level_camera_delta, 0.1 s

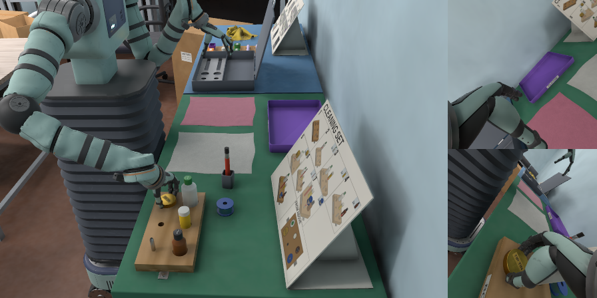R -191 725 872, 1 100 0, 45 -1 89, 43, tips 13 12 104, 20 67 105, 6 67 105. L -47 508 1431, 0 100 0, -100 0 7, 81, tips 13 10 103, 18 -89 104, 3 -90 105. Base. Camera 763, -2 54 84, 100 4 0

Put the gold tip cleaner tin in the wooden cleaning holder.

R500499500500500500486t500501500i500499500m500500500 L500500500500500500500
